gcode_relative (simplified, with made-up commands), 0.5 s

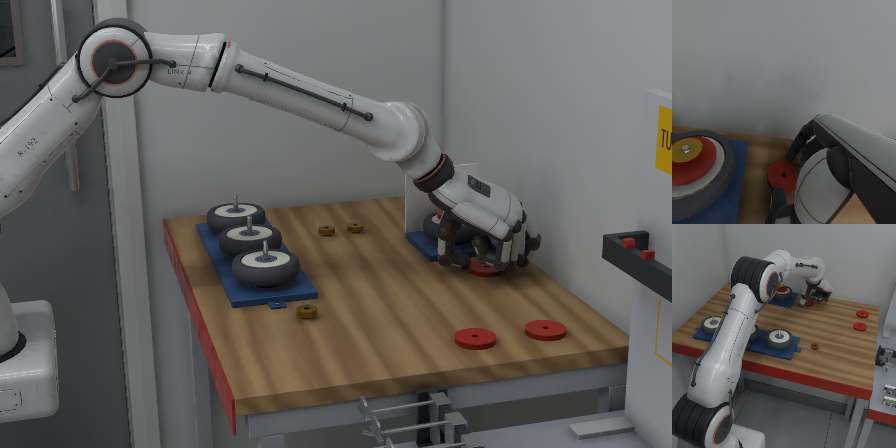R 859 -75 3, 11 25 -96, 92 -40 0, 30, tips 23 31 156, 23 102 158, 9 62 105, -14 57 93, -30 55 84. Base. Camera 220 -1579 590, 24 92 -30, 97 -26 -2

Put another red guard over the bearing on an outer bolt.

G91 G1 X0.0 Y0.0 Z0.0 A0.0 B0.0 C0.0 S22.4
M100 (thumb) 1.4 5.7 -2.5
M100 (index) 0.8 -4.7 -1.1
